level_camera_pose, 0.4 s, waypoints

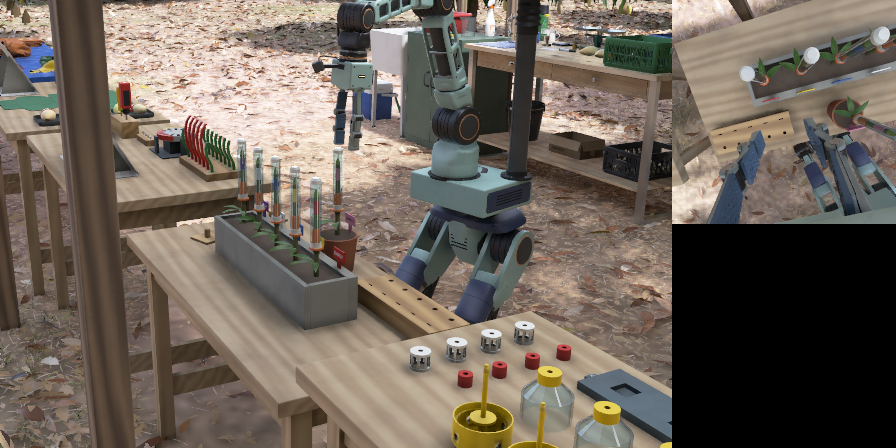R 28 433 1975, -7 100 -4, -47 0 88, 60. Camera 1550, 0 31 95, 100 -1 0
R507608744493600496453500588060

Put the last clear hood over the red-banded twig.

done
